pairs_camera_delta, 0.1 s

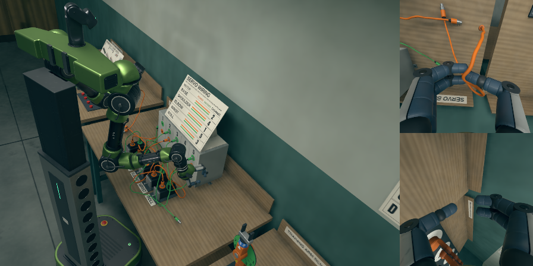R 16 240 1584, 72 39 57, 56 -81 -16, 30, tips 0 -24 129, 12 22 130, -12 23 130. L -475 -287 2185, -11 80 59, -54 -54 64, 0, tips 0 5 126, 12 -6 129, -12 -6 129. Base. Camera 1359, 11 -80 -59

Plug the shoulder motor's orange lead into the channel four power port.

R: position x=+0 y=+0 z=+0 rotation rx=+0.0 ry=+0.0 rz=+0.1 thumb thumb_x=+0 thumb_y=+0 thumb_z=+0 index index_x=+0 index_y=+0 index_z=+0 middle middle_x=+0 middle_y=+0 middle_z=+0 | L: position x=+0 y=+0 z=+0 thumb thumb_x=+0 thumb_y=-15 thumb_z=-12 index index_x=+0 index_y=+13 index_z=-9 middle middle_x=+0 middle_y=+15 middle_z=-9 | base forward=+0 left=+0 turn_left=+0.0
